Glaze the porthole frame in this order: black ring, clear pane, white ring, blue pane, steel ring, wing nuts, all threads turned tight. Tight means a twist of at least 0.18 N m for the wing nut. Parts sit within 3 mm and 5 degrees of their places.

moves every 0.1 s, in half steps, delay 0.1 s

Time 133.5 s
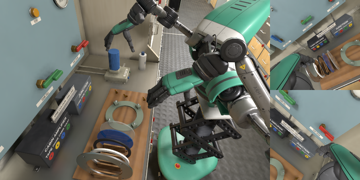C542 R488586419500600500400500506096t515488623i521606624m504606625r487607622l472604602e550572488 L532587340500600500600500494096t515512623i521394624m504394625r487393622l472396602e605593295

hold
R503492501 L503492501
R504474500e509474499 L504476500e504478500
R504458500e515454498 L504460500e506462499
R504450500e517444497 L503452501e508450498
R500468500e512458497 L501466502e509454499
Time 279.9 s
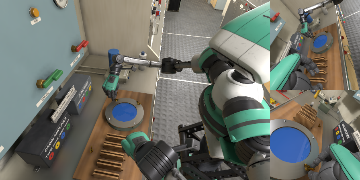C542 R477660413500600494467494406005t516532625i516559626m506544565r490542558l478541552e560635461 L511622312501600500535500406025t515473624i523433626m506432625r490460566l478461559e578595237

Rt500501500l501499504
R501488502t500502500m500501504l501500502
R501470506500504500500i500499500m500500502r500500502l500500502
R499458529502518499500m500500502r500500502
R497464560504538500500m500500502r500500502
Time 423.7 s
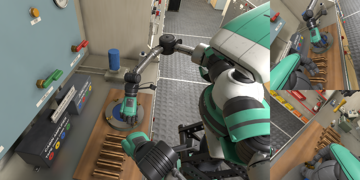C542 R504662375500600500487500401006t539532623i520561625m506543574r490540566l479539559e552602467 L511622312501600500535500406025t515473624i523433626m506432625r490460566l478461559e578594237

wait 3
Rt499507500i500493500
hold
Rt499506500
hold
Ri499496499
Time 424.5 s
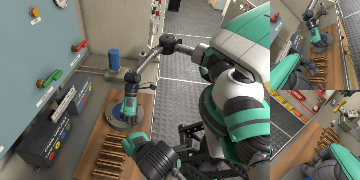C542 R504662375500600500487500401000t539538623i521557626m506543574r490540566l479539559e552602467 L511622312501600500535500406025t515473624i523433626m506432625r490460566l478461559e578594237

Rt500502499i499495498
Ri499494498
Rt501503499i500494498
Rt501503499i500494498
R501498502
Ri501495498
Ri501496498
Rt501502500
R501498502500506500500
R500498504500518500500
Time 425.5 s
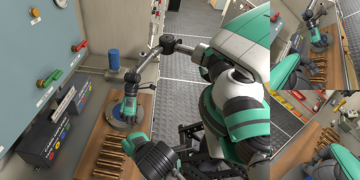C542 R504662375500600500487500401000t540539623i522556625m506543574r490540566l479539559e552602467 L511622312501600500535500406025t515473624i523433626m506432625r490460566l478461559e578594237

R500498504500528500500
R503498505500532500500
R502498503500528500500
hold
hold
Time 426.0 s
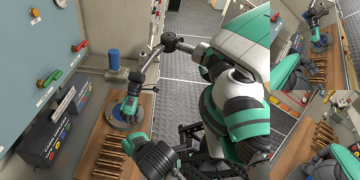C542 R504662376501600500466500406000t541538623i522556625m506543574r490540566l479539559e554600470 L511622312501600500535500406025t515473624i523433626m506432625r490460566l478461559e578594237

Rt496502499i497499500
Rt495503498i497498500
Rt495510495i498490497
Rt498515493i500485495
Rt499520491i500483492
Rt499521491i500483492
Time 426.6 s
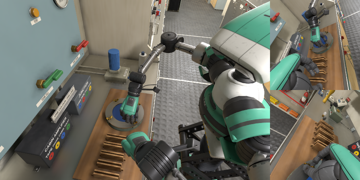C542 R504662376500600500466500406000t536539622i520555626m506543574r490540566l479539559e554600470 L511622312501600500535500406025t515473624i523433626m506432625r490460566l478461559e578594237

Ri499483492
Ri499483492
hold
hold
hold
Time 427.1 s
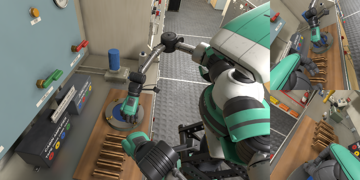C542 R504662376501600500466500406000t537543621i517553624m506543574r490540566l479539559e554600470 L511622312501600500535500406025t515473624i523433626m506432625r490460566l478461559e578594237

hold
R498498501500508500500
R499498503500516500500
R499498503500524500500
R499498503500526500500
R501498502500528500500
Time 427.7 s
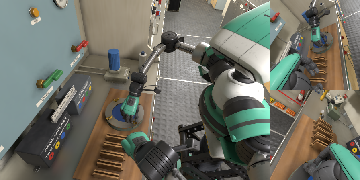C542 R504662376501600500458501409000t537543621i517553624m506543574r490540566l479539559e555600470 L511622312501600500535500406025t515473624i523433626m506432625r490460566l478461559e578594237

R501498502501526502500
R502496503501526502500
R502498503500526500500
R502498503500528500500
R500498504500528500500
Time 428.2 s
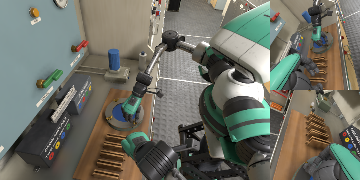C542 R505662377500600500441500419000t536542621i517553624m506543574r490540566l479539559e556599471 L511622312501600500535500406025t515473624i523433626m506432625r490460566l478461559e578594237

R502498503500526500500
R502498503500526500500
R502498503500526500500
R502498503500526500500
R501498502500522500500
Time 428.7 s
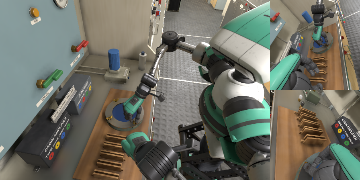C542 R505662377500600500424500436000t536542621i517554625m506543574r490540566l479539559e556600472 L511622312501600500535500406025t515473624i523433626m506432625r490460566l478461559e578594237

hold
R499498503
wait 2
Rt512493497i499508500
Rt515490496
Rt515488496i499508500
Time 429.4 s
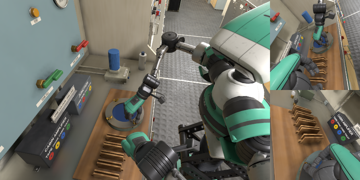C542 R506662377500600500418500443000t536542621i517555625m506543574r490540566l479539559e556601471 L511622312501600500535500406025t515473624i523433626m506432625r490460566l478461559e578594237

Rt507494499i499506500
Rt495499503i502502500
Rt490502505i504499501
Rt490502505i504498501
hold
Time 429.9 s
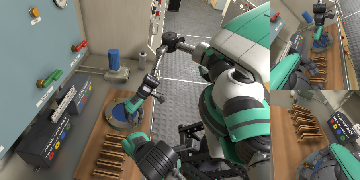C542 R506662378500600500418500443007t546531621i518564625m506543574r490540566l479539559e556601471 L511622312501600500535500406025t515473624i523433626m506432625r490460566l478461559e578594237

Rt497500501i501499500
Ri501500500
hold
hold
R499490498502484499500
R496482498502466499500
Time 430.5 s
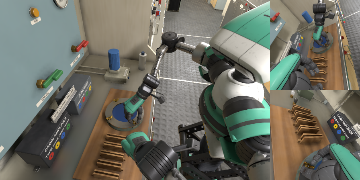C542 R506662378500600500418500443006t539532623i521562626m506543574r490540566l479539559e556601471 L511622312501600500535500406025t515473624i523433626m506432625r490460566l478461559e578594237

R493474497502446499500
R490474495500432500500
R468478498498430501500
R444492504498434501500
R421500508499438498500
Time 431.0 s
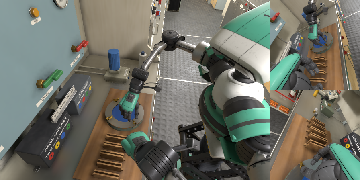C542 R501656377500600501456501410006t539532623i521562626m506543574r490540566l479539559e555598471 L511622312501600500535500406025t515473624i523433626m506432625r490460566l478461559e578594237

R407502509499438498500
R405500509500438500500
R407500509500438500500
R419500509500442500500
R434502507500446500500
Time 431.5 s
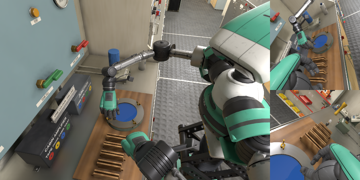C542 R479656379502600500509500400006t539532623i521562626m506543574r490540566l479539559e542605453 L511622312501600500535500406025t515473624i523433626m506432625r490460566l478461559e578594237

R458500504499462503500
hold
R496498505502496503500
hold
hold
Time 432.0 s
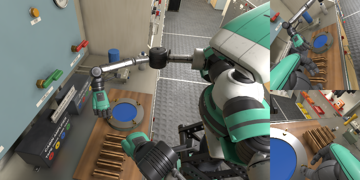C542 R472656379501600500530500405006t539532623i521562626m506543574r490540566l479539559e536606435 L511622312501600500534500406025t515473624i523433626m506432625r490460566l478461559e578594237

hold
R496512498500500500500
R498522497
R500526496
R500522500e502502499
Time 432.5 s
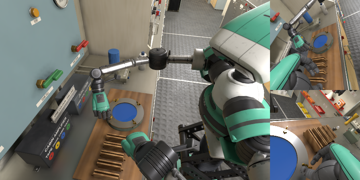C542 R471659379500600500530500405006t539532623i521562626m506543574r490540566l479539559e536607434 L511622312501600500535500406025t515473624i523433626m506432625r490460566l478461559e578594237

hold
hold
R500500500
hold
hold
Rt499513498i500488498
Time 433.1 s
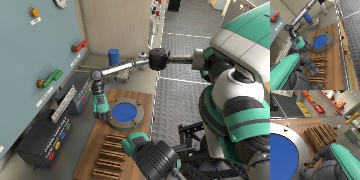C542 R471662379500600500530500405006t539532623i521562626m506543574r490540566l479539559e536607434 L511622312501600500535500406025t515473624i523433626m506432625r490460566l478461559e578594237

hold
Ri500490497
Rt499509497i499488495
Rt498514494i499483492
Rt498518492i498483492
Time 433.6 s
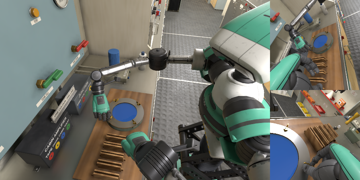C542 R471662379500600500531500405000t539539623i521556625m506543574r490540566l479539559e536607434 L511622312501600500535500406025t515473624i523433626m506432625r490460566l478461559e578594237

Rt498522489
Rt497526488i497484492
Rt497526487i501483492
hold
hold
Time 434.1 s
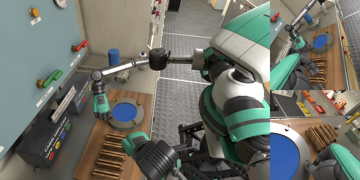C542 R471662379500600500531500405000t538546620i517552623m506543574r490540566l479539559e536607434 L511622312501600500534500406025t515473624i523433626m506432625r490460566l478461559e578594237

Rt499497502i502496499
Rt501495502i502494498
R502498499500506500500t501495501i501492496
R501500502500516500500t501496500i500491495
R501502506500522500500t501500499
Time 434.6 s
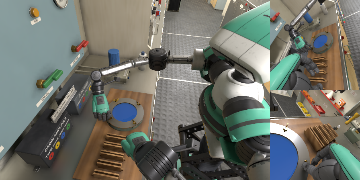C542 R471662379500600500531500405000t541542621i521550623m506543574r490540566l479539559e536607434 L511622312501600500535500406025t515473624i523433626m506432625r490460566l478461559e578594237

R502502508500524500500t500505499i498495498
R501502509500526500500
R501502509500528500500
R501504509500530500500
R501504509501530502500t503505498i501499500
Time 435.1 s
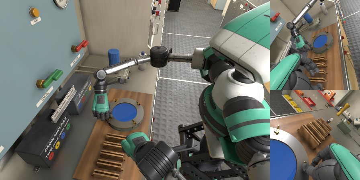C542 R471662379500600500509500400000t542539622i520550623m506543574r490540566l479539559e538607442 L511622312501600500535500406025t515473624i523433626m506432625r490460566l478461559e578594237

R501504509500530500500t505506497i501498499
R502504508500530500500t506506497i501495498
R503504505500532500500t507506496i500492496
R503504505502532499500i498488494
R503504505502530499500t503507497i497484492
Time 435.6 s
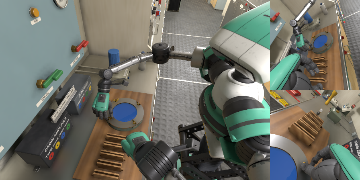C542 R470661380499600500483500401000t545538622i523554624m506543574r490540566l479539559e541607451 L511622312501600500535500406025t515473624i523433626m506432625r490460566l478461559e578594237

R506502506502530499500
R504500507503530501500
R502500508501530502500
R502500508500532500500
R502502508500532500500
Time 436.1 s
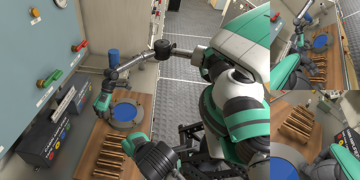C542 R471662381500600501460501409000t545536622i518551623m506543574r490540566l479539559e544604456 L511622312501600500535500406025t515473624i523433626m506432625r490460566l478461559e578594237

R502500508500526500500
hold
hold
Rt496509498i502496499
Rt493509499i502494499
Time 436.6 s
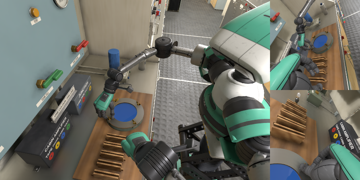C542 R471662381500600501445501416000t545536622i518552623m506543574r490540566l479539559e545603458 L511622312501600500535500406025t515473624i523433626m506432625r490460566l478461559e578594237

Rt490494502i500506501
R499502503t491488501i497508500
Rt495483500i496508500
Rt504495499i497508499
Rt505503499i501504500
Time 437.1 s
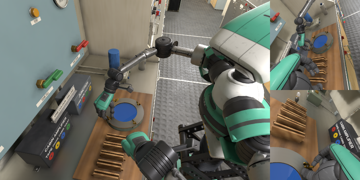C542 R471662382500600501445501417010t535527624i517560624m506543574r490540566l479539559e545603458 L511622312501600500534500406025t515473624i523433626m506432625r490460566l478461559e578594237

Rt504507500i504501501
Rt501506500i504498501
Ri503498501
hold
hold
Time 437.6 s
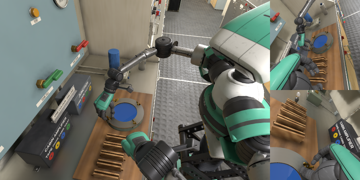C542 R471662382500600501445501417006t540532623i521562625m506543574r490540566l479539559e545603458 L511622312501600500535500406025t515473624i523433626m506432625r490460566l478461559e578594237

hold
R501490497500486500500
R498482497501468502500
R497474495500446500500
R498474497500432500500
R503480517497442499500
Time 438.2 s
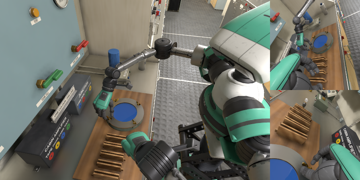C542 R471659381500600501463501407006t540532623i521562625m506543574r490540566l479539559e544604456 L511622312501600500535500406025t515473624i523433626m506432625r490460566l478461559e578594237

R511492545500460500500e502502503
R515498575500472500500e514498527
R519498589500474500500e521500534
R519500594500474500500e520502533
R518500592502474499500
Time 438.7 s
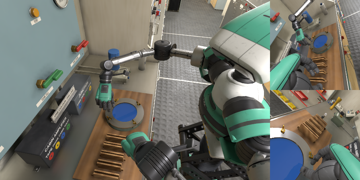C542 R473656394499600500499500400006t540532623i521562625m506543574r490540566l479539559e544606457 L511622312501600500534500406025t515473624i523433626m506432625r490460566l478461559e578594237

R516502581502474499500
R514500566501476497500
R508500537
R504498514502494499500
hold
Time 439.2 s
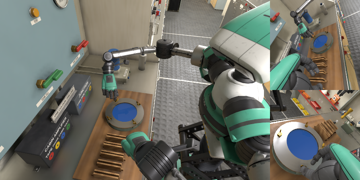C542 R477656411499600500518500402006t540532623i521562625m506543574r490540566l479539559e548606461 L511622312501600500535500406025t515473624i523433626m506432625r490460566l478461559e578594237

hold
hold
R496512498499498498500
R495524496497496499500
R497528495498494501500
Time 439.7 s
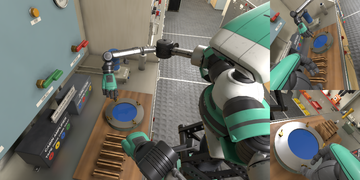C542 R477657412500600501520501402006t540532623i521562625m506543574r490540566l479539559e547606461 L511622312501600500535500406025t515473624i523433626m506432625r490460566l478461559e578594237

R500522496500494500500
R502512499
hold
hold
R500500500
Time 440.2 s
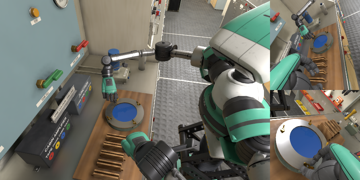C542 R477662411500600500524500403006t540532623i521562625m506543574r490540566l479539559e546609459 L511622312501600500534500406025t515473624i523433626m506432625r490460566l478461559e578594237

hold
Rt499507500i500493500
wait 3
Rt499504499
Rt498505499
Rt500506498
Rt500506498i500499499
Rt500506498i500498499
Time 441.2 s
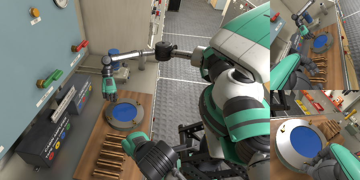C542 R477662411500600500524500403000t539539623i521556625m506543574r490540566l479539559e546609459 L511622312501600500534500406025t515473624i523433626m506432625r490460566l478461559e578594237

Rt500506498
Ri500497499
Rt500505498
Ri500496499
R500498500500502500500
R500498500500514500500
R499498503500526500500e521494527
R500498504500532500500
R500498504500530500500
R501500502498520501500t499501501i499499500
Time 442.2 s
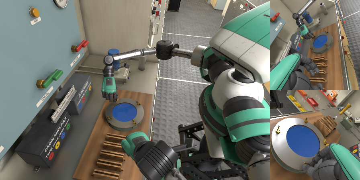C542 R476662412500600500512500401000t539538623i521556625m506543574r490540566l479539559e549608462 L511622312501600500534500406025t515473624i523433626m506432625r490460566l478461559e578594237

Rt499502500
Rt501504500i499497499
Rt500506498i499495498
Rt500509497i500494497
Rt499518492i500490495
Rt498524489
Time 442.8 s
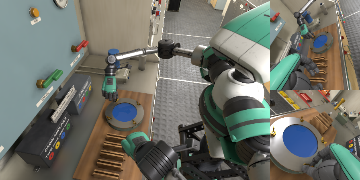C542 R477662412500600499501499400000t538538624i521557625m506543574r490540566l479539559e551608465 L511622312501600500535500406025t515473624i523433626m506432625r490460566l478461559e578594237

Rt498528485
Rt497531482
Rt497532481
Rt497531482
hold
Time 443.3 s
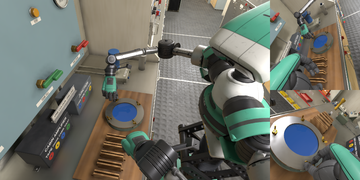C542 R477662413500600499502499400000t538545620i521558625m506543574r490540566l479539559e551608465 L511622313501600500534500406025t515473624i523433626m506432625r490460566l478461559e578594237

R499496491
hold
hold
R499496491502506499500
R500496493502514499500
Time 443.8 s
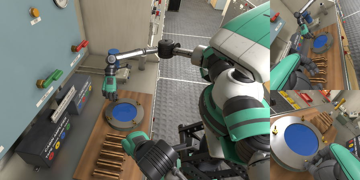C542 R476662413499600499502499400000t538545620i521558625m506543574r490540566l479539559e551608465 L511622313501600500534500406025t515473624i523433626m506432625r490460566l478461559e578594237

R500496496500520500500
R500498496500522500500
R500498496500522500500
R500498496500524500500
R500498496499528498500
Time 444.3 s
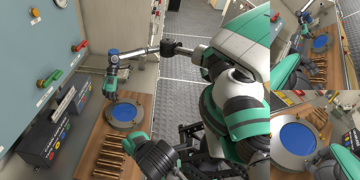C542 R477662414499600500486500401000t538546620i521559625m506543574r490540566l479539559e554608468 L511622313501600500535500406025t515473624i523433626m506432625r490460566l478461559e578594237

R500498496499528498500
R501498495500528500500
R501498495500528500500
R499500498500494500500
hold
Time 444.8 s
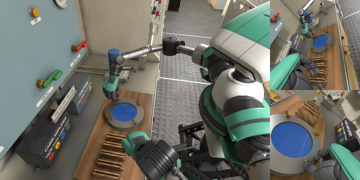C542 R477662415500600500467500406000t537546620i521559625m506543574r490540566l479539559e558607473 L511622313501600500534500406025t515473624i523433626m506432625r490460566l478461559e578594237

hold
Rt501495502
Rt501491504
Rt508484502i500505500
R501500502t512480499i500510500
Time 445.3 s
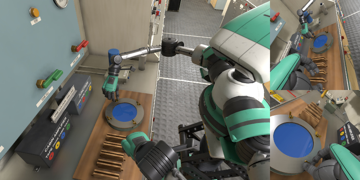C542 R477662414499600500475500403000t539542622i521557625m506543574r490540566l479539559e557608471 L511622312501600500535500406025t515473624i523433626m506432625r490460566l478461559e578594237

Rt514486497
Rt501498500i500505501
Rt492506502i500498501
Rt489506502
Rt493504501i500496500
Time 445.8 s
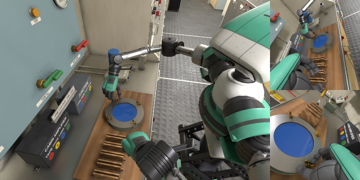C542 R477662414500600500474500403010t545530622i521565626m506543574r490540566l479539559e557608471 L511622312501600500535500406025t515473624i523433626m506432625r490460566l478461559e578594237

Ri500495499
Ri501494499
Ri500499500
Rt499500500i500502500
Ri499503500
Ri500503500
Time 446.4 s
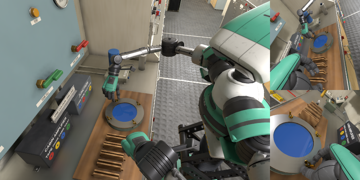C542 R477662414500600500474500403005t540532623i521560625m506543574r490540566l479539559e557608471 L511622312501600500535500406025t515473624i523433626m506432625r490460566l478461559e578594237

Rt494499501i498501500
R499494494499492498500t476491501i495507500
R499486487499480498500t477486501i495513500
R498472485499478498500t484482500i496517500
R498462492500484500500t495482500i499518500
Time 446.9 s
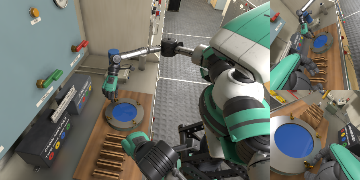C542 R477661413500600500480500402017t520525624i517570625m506543574r490540566l479539559e555608470 L511622312501600500535500406025t515473624i523433626m506432625r490460566l478461559e578594237

R501450497500492500500t498485500i499514500
R505442501t500491500i500508500
R529440501500508500500t500496500e524472528
R557440501500518500500e549468550
R583442501500524500500e571470563
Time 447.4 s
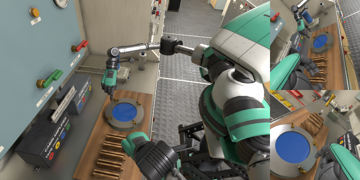C542 R477650412501600500487500401046t515505624i515589626m506543574r490540566l479539559e555604470 L511622312501600500535500406025t515473624i523433626m506432625r490460566l478461559e578594237

R594444501500528500500e578474560
R599448501499530498500e584476554
R599450501499530498500
R596450500499530498500
R594452501499528498500
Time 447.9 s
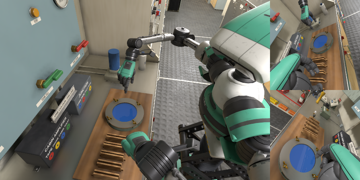C542 R501635413500600500462500407047t515504624i515589626m506543574r490540566l479539559e575597485 L511622312501600500535500406025t515473624i523433626m506432625r490460566l478461559e578594237

R580460501501524497500
R562468502502518499500
R538482501499512498500
hold
R502498499
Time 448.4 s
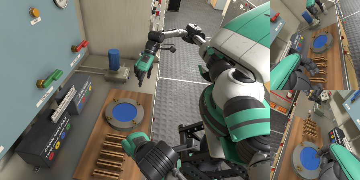C542 R519626413500600500445500416047t515504624i515589626m506543574r490540566l479539559e592595490 L511622312501600500534500406025t515473624i523433626m506432625r490460566l478461559e578594237

hold
hold
R481508488502498499500t500503500i500497500
R460518473t500509500i500491500
R437532458500496500500t500511500i500489500
